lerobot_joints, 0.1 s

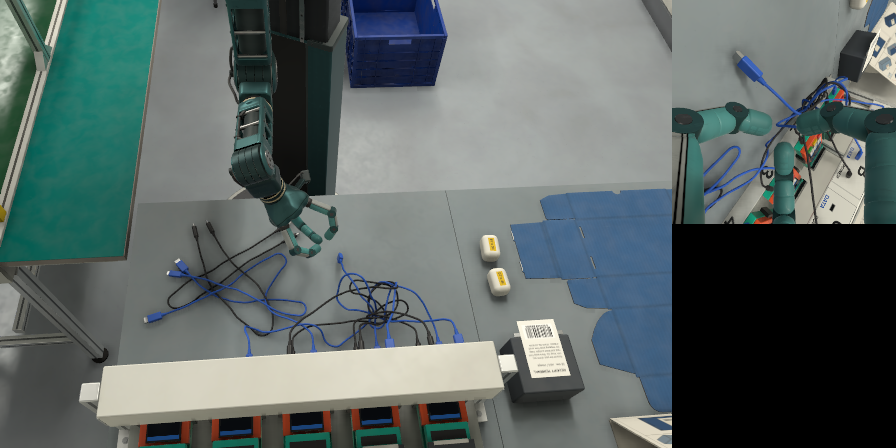R joints -24 -9 111 20 -104 -36, 309 247 95, 16 79 -60, 45 48 75, 24, tips 0 -20 137, 18 10 136, -17 10 137. Torso joints 752. Base. Camera 838 427 1086, -50 -15 -85, -35 94 4
{"j1.pos": -24.0, "j2.pos": -8.8, "j3.pos": 111.3, "j4.pos": 20.2, "j5.pos": -103.8, "j6.pos": -36.0, "grip.pos": 16, "thumb_x.pos": 0.0, "thumb_y.pos": -20.3, "thumb_z.pos": 136.6, "index_x.pos": 17.9, "index_y.pos": 10.3, "index_z.pos": 136.2, "middle_x.pos": -17.4, "middle_y.pos": 10.1, "middle_z.pos": 136.5, "t1.pos": 751.6, "forward.pos": 0.0, "left.pos": 0.0, "turn_left.pos": 0.0}

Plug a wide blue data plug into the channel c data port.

{"j1.pos": -22.9, "j2.pos": -7.2, "j3.pos": 109.5, "j4.pos": 18.2, "j5.pos": -102.7, "j6.pos": -46.5, "grip.pos": 16, "thumb_x.pos": 0.0, "thumb_y.pos": -20.5, "thumb_z.pos": 137.0, "index_x.pos": 18.2, "index_y.pos": 10.4, "index_z.pos": 136.4, "middle_x.pos": -17.9, "middle_y.pos": 9.8, "middle_z.pos": 136.7, "t1.pos": 751.6, "forward.pos": 0.0, "left.pos": 0.0, "turn_left.pos": 0.0}
